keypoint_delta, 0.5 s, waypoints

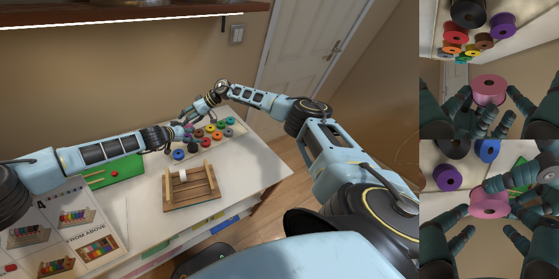R -107 420 505, -76 65 -9, -41 -57 -71, 54, tips 18 -35 131, 19 36 131, -19 30 131, -19 -30 131. L -113 448 470, 31 57 76, -91 -6 41, 112, tips 19 92 116, 19 -95 113, -19 -35 131, -19 35 132. Base. Camera 1364, 0 74 68, 100 0 0

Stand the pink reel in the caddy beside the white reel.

R500500500506509511494491489t500493500i500507500m500511501r500488500 L500500500t500500500i500501501m500505500r500494499 B500500500
